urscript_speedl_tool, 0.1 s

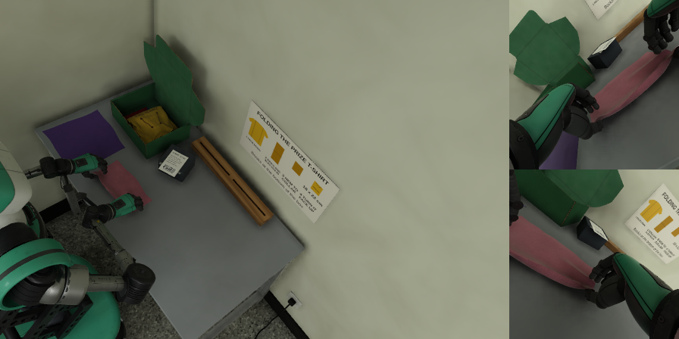R -202 1507 757, 25 94 25, 66 -35 66, 22, tips 15 28 124, 21 65 125, 4 65 125, -13 66 122, -28 68 109. L -350 1505 893, 27 94 21, -78 34 -53, 23, tips 15 -28 124, 21 -66 125, 4 -66 125, -13 -66 122, -28 -68 109. Base. Camera 1534, 16 82 54, 98 -19 0

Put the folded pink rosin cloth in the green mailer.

speedl(in_tool([0.000, -0.010, -0.005, 0.63, 0.01, 0.01]), a=5) # right
rq_move(184) # right
set_thumb([0.000, 0.000, 0.000]) # right
set_index([0.000, 0.000, 0.000]) # right
set_middle([0.000, 0.000, 0.000]) # right
set_ring([0.000, 0.000, 0.000]) # right
set_little([0.000, 0.000, 0.000]) # right
speedl(in_tool([0.008, 0.011, -0.012, -0.56, -0.01, 0.01]), a=5) # left
rq_move(181) # left
set_thumb([0.000, 0.000, 0.000]) # left
set_index([0.000, 0.000, 0.000]) # left
set_middle([0.000, 0.000, 0.000]) # left
set_ring([0.000, 0.000, 0.000]) # left
set_little([0.000, 0.000, 0.000]) # left
set_base([0.000, 0.000, 0.00])
